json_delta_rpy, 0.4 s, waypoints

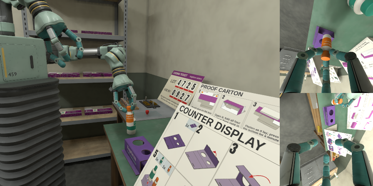R 506 -91 390, 51 14 -85, 85 7 52, 54, tips 0 -35 146, 30 17 146, -30 17 147. L 607 133 177, 44 -19 -88, -11 96 -26, 22, tips 0 17 147, 17 -9 147, -17 -10 146. Base. Camera 956 -517 413, -41 88 -22, 90 43 3

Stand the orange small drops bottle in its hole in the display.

{"right": {"position": {"x": -0.3, "y": -0.7, "z": 0.9}, "rotation": {"roll": 0.0, "pitch": -0.1, "yaw": 0.1}, "thumb": {"thumb_x": 0.0, "thumb_y": -0.1, "thumb_z": 0.0}, "index": {"index_x": 0.1, "index_y": 0.1, "index_z": -0.1}, "middle": {"middle_x": -0.3, "middle_y": 0.1, "middle_z": 0.1}}, "left": {"position": {"x": 113.4, "y": -90.9, "z": -16.2}, "rotation": {"roll": -0.8, "pitch": 0.2, "yaw": 9.2}, "grip": 0.05, "thumb": {"thumb_x": 0.0, "thumb_y": -8.8, "thumb_z": -3.8}, "index": {"index_x": -12.0, "index_y": 7.6, "index_z": -6.7}, "middle": {"middle_x": 8.2, "middle_y": 5.0, "middle_z": -3.2}}, "base": {"forward": -0.1, "left": 0.0, "turn_left": 0.0}}
